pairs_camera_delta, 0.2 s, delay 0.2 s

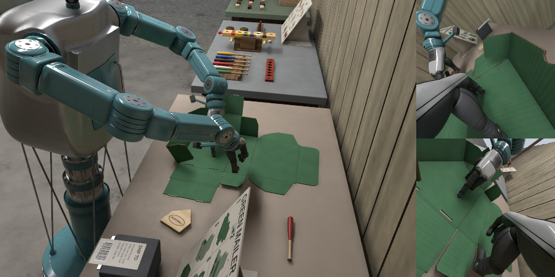R 106 93 1238, 24 87 44, 40 -50 77, 20, tips 16 22 108, 17 72 108, 6 43 73. L 16 29 1392, -2 85 52, -7 -52 85, 66, tips 15 11 123, 14 -97 126, 6 -44 65. Base. Camera 777, 3 -85 -53

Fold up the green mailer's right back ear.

R: position x=-9 y=+19 z=-9 rotation rx=+4.0 ry=+2.9 rz=+5.2 grip=+8 thumb thumb_x=+0 thumb_y=-6 thumb_z=-1 index index_x=-1 index_y=+5 index_z=-1 middle middle_x=+0 middle_y=+0 middle_z=+1 | L: position x=-4 y=+14 z=+14 rotation rx=+0.8 ry=-0.1 rz=+0.8 grip=-14 thumb thumb_x=+0 thumb_y=-12 thumb_z=+3 index index_x=+2 index_y=+6 index_z=+1 middle middle_x=+0 middle_y=-1 middle_z=-2 | base forward=+0 left=+0 turn_left=+0.0
